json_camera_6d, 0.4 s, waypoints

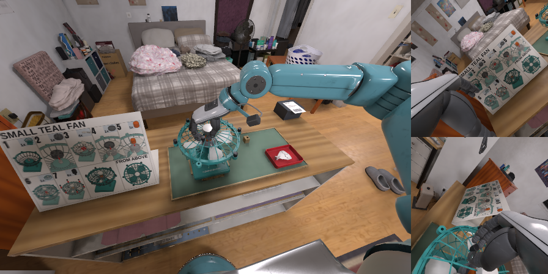R -5 -2 450, -6 66 75, -100 -9 -1, 16, tips 15 31 124, 23 63 125, 7 62 125. L -467 144 184, 0 70 72, 25 69 -68, 96, tips 15 12 123, 21 -106 124, 4 -106 125. Base. Head -14 46. Camera 549, 0 -70 -72
{"right": {"position": [-0.005, -0.002, 0.450], "rotation": [-0.062, 0.750, -0.659, -0.996, -0.087, -0.005], "gripper": 0.016, "thumb": [0.015, 0.031, 0.124], "index": [0.023, 0.063, 0.125], "middle": [0.007, 0.062, 0.125]}, "left": {"position": [-0.467, 0.144, 0.184], "rotation": [0.969, -0.178, 0.172, 0.247, 0.695, -0.676], "gripper": 0.096, "thumb": [0.015, 0.012, 0.123], "index": [0.021, -0.106, 0.124], "middle": [0.004, -0.106, 0.125]}, "base": [0.000, 0.000, 0.000], "head": [-0.250, 0.799]}

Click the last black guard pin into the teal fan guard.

{"right": {"position": [-0.006, -0.003, 0.450], "rotation": [-0.062, 0.750, -0.659, -0.996, -0.087, -0.006], "gripper": 0.004, "thumb": [0.015, 0.035, 0.124], "index": [0.023, 0.055, 0.125], "middle": [0.007, 0.053, 0.125]}, "left": {"position": [-0.467, 0.144, 0.184], "rotation": [0.969, -0.177, 0.172, 0.247, 0.695, -0.676], "gripper": 0.096, "thumb": [0.015, 0.012, 0.123], "index": [0.021, -0.106, 0.124], "middle": [0.004, -0.106, 0.125]}, "base": [0.000, 0.000, 0.000], "head": [-0.250, 0.799]}
